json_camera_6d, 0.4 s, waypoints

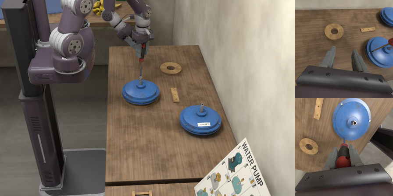R -26 -222 1705, -3 80 60, -78 36 -51, 33. L -53 -292 1867, 68 67 29, -26 59 -77, 48. Base. Camera 1080, 2 -79 -61
{"right": {"position": [-0.026, -0.222, 1.705], "rotation": [0.628, 0.485, -0.609, -0.778, 0.362, -0.514], "gripper": 0.033}, "left": {"position": [-0.053, -0.292, 1.867], "rotation": [0.685, -0.446, -0.577, -0.261, 0.588, -0.765], "gripper": 0.048}, "base": [0.000, 0.000, 0.000]}

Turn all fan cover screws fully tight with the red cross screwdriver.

{"right": {"position": [0.005, -0.201, 1.642], "rotation": [0.654, 0.473, -0.590, -0.756, 0.377, -0.536], "gripper": 0.024}, "left": {"position": [-0.054, -0.291, 1.867], "rotation": [0.685, -0.446, -0.577, -0.261, 0.589, -0.765], "gripper": 0.048}, "base": [0.000, 0.000, 0.000]}
